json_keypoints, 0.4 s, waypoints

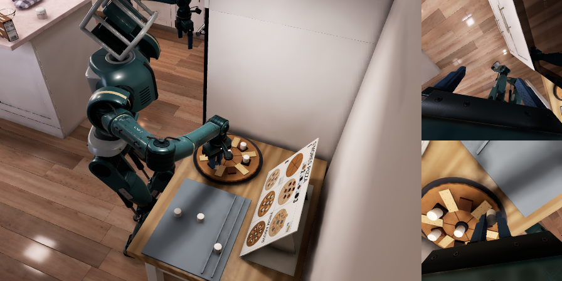R 429 -204 91, -1 0 -100, -73 -68 1, 21. L 221 444 265, 1 0 -100, 52 -85 0, 110. Base. Camera 459 -1181 1176, -4 71 -70, 100 8 3
{"right": {"points": [430.3, -203.9, 211.4, 443.8, -190.1, 91.2, 413.6, -218.1, 91.7]}, "left": {"points": [219.9, 443.1, 384.7, 254.8, 388.2, 264.8, 186.7, 498.9, 264.6]}, "base": [0.0, 0.0, 0.000]}

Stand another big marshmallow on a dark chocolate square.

{"right": {"points": [455.6, -53.4, 211.3, 468.8, -39.4, 91.2, 439.8, -66.3, 91.4]}, "left": {"points": [219.7, 443.4, 384.4, 254.5, 388.4, 264.5, 186.5, 499.1, 264.3]}, "base": [-0.1, -0.2, 0.000]}
